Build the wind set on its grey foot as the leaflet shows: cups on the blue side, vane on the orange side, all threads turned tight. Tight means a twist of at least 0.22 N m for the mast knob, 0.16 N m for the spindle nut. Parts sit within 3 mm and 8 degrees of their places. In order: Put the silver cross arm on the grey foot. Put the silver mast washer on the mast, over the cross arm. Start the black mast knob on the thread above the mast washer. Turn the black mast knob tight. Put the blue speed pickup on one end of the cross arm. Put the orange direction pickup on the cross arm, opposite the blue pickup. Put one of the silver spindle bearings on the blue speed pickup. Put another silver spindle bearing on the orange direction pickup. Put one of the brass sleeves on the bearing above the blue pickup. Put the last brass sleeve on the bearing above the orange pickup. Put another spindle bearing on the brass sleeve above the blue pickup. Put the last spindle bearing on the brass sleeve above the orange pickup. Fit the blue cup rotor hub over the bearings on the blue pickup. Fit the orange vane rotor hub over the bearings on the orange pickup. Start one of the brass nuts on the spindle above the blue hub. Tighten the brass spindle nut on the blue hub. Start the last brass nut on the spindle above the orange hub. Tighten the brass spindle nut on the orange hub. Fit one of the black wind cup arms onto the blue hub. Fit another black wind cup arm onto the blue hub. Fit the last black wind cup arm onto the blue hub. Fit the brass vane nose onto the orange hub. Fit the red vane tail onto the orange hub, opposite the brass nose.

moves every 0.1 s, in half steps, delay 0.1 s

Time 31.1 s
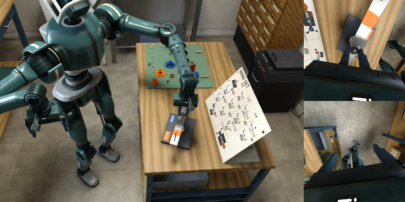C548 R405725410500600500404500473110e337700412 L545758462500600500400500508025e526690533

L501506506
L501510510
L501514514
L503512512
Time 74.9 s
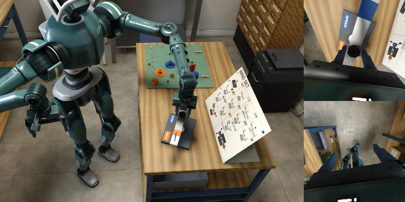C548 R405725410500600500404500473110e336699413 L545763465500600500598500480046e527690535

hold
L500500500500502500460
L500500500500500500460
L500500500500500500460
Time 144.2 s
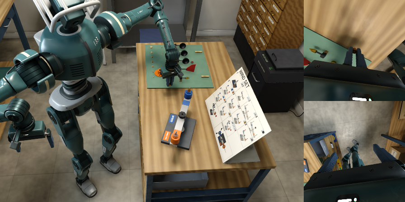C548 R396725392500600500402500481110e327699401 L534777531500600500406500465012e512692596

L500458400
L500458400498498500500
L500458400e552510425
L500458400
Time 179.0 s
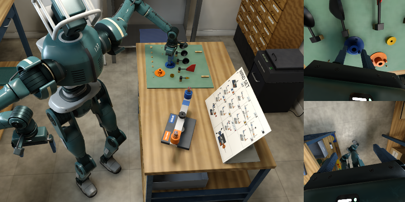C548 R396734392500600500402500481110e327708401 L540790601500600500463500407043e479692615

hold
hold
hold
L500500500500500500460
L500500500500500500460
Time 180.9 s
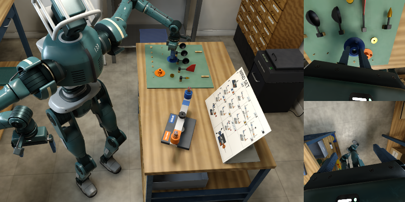C548 R396734392500600500402500481110e327708401 L543770588500600501475501403028e477690615

L524456402498472500500
L524456402498472502500
L524456400498472502500
L526456400498474500500
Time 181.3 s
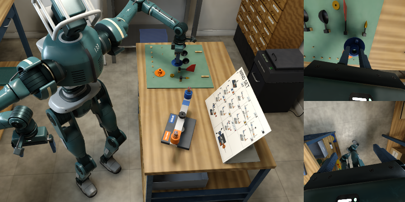C548 R396734392500600500402500481110e327708401 L548761568500600500494500400028e489692612

L524456402500474500500
L524456402500472500500
L524456402498472500500
L526456402498472500500
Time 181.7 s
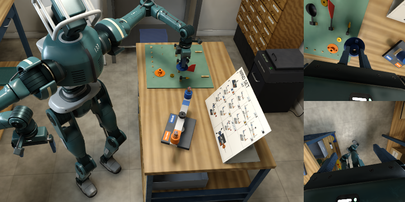C548 R396734392500600500402500481110e327708401 L553751547500600500514500401028e503695603

L524456402498474500500
L524456402500474500500
L524456402500472500500e570510425
L526456402498472500500e564502420
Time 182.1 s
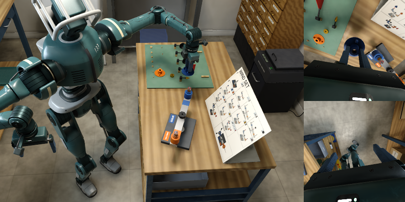C548 R396734392500600500402500481110e327708401 L558742527500600501533501406028e519699589

L526464400498474500500e559498417
L524476404500478500500
L518492423500484500500
L513506449
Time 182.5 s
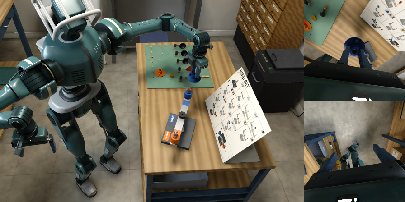C548 R396734391500600500402500481110e327708401 L563737507500600501548501412028e529699572

L506510477
L503504492
hold
hold
L490502495
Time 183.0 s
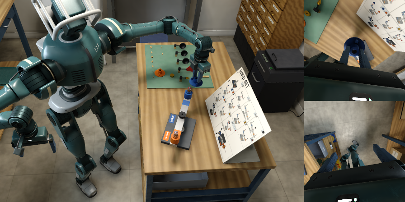C548 R396734392500600500402500481110e327708401 L564738504500600500548500412028e530699569

L481506490
L473508485
L472508483
L471508485
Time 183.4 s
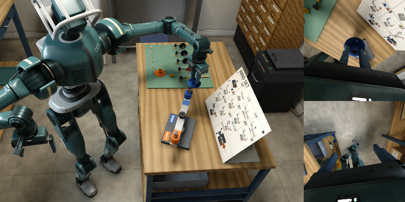C548 R396734392500600500402500481110e327708401 L560739502500600500548500412028e530700569

L477508488
L487510493
L496514498
L500516500
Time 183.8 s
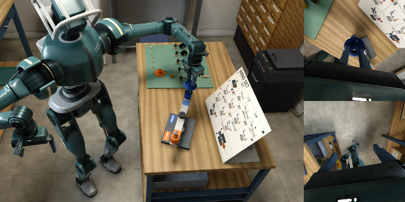C548 R396734392500600500402500481110e327708401 L556741500500600500548500412028e530701569

L500516500
L500516500
L502514500
L502512500
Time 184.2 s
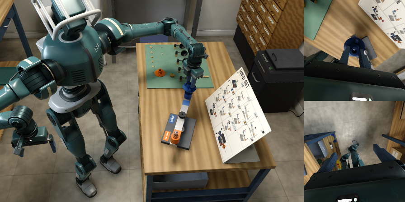C548 R396734392500600500402500481110e327708401 L556745500500600500548500412028e530702569

L500512500
hold
hold
hold
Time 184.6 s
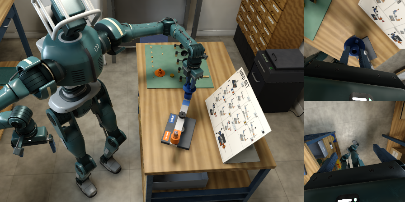C548 R395734392500600500402500481110e327708401 L556745500501600500548500412028e530702569

L502510500
L504508500
L502506502
hold
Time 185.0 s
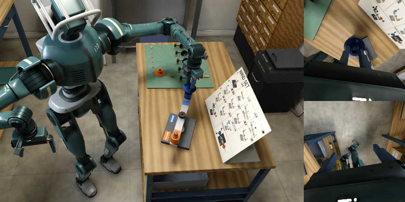C548 R395734392500600500402500481110e327708401 L556745500500600500548500412028e530702569

L500506502
L498502500
L496498496
L501498494
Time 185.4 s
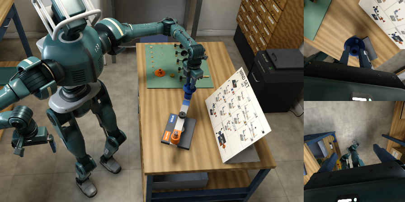C548 R396734392500600500402500481110e327708401 L556746500500600500548500412028e530702569

hold
L504500498
L502500500
hold
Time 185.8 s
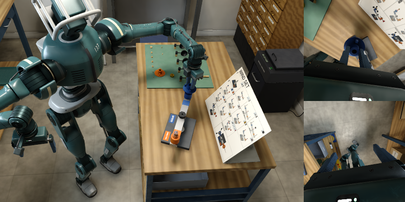C548 R396734392500600500402500481110e327708401 L556746500500600500548500412028e530702569

L500502500
L500504500
L500504500
hold
